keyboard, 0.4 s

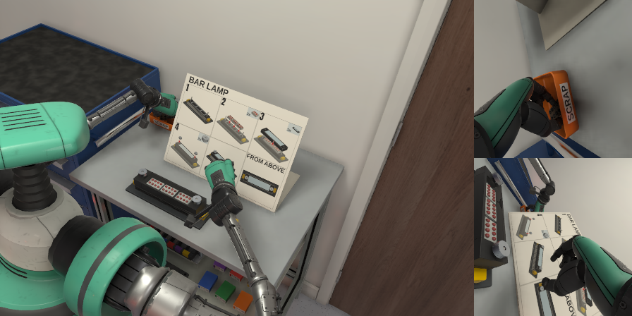R 3 821 818, 27 71 65, -47 -49 73, 22, tips 15 21 125, 15 73 126, 6 43 75, -10 40 66, -21 39 60. L -227 913 1223, -30 76 58, -96 -24 -17, 15, tips 15 -25 124, 15 -67 126, 6 -45 62, -10 -42 56, -22 -41 51. Base. Camera 939, 3 67 74, 100 -5 0

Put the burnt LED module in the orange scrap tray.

R> x1 L> z6 thumb 0 7 0 index 0 -7 0 middle 0 1 2 ring 0 1 1 little 0 0 1
